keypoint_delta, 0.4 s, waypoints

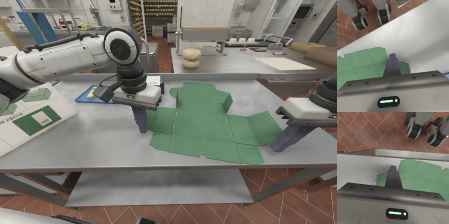R 333 306 188, 0 100 1, -100 0 6, 0. L -88 306 260, 0 100 1, -96 -1 28, 0. Base. Head 13 41. Camera 1172, 0 66 75, 100 0 0

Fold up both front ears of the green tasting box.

R497522501505500499496500497 L502522501497499499505499494 B500500500
